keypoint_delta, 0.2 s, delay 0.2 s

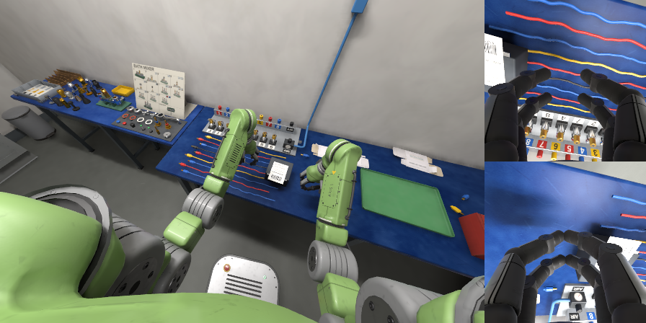R 283 633 335, -9 99 12, -98 -10 14, 0, tips 18 -8 146, 18 5 146, -18 6 146, -18 -7 146. L 18 614 458, 7 99 9, -99 5 16, 36, tips 18 26 146, 18 -26 147, -18 -26 147, -18 26 147. Base. Head 11 54. Camera 764, 0 81 59, 100 0 0

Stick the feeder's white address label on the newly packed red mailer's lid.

R428501483571485540534502524t500486501i500516501m500516501r500484501 L499500500500500500500500500t500501500i500500500m500499500r500500500
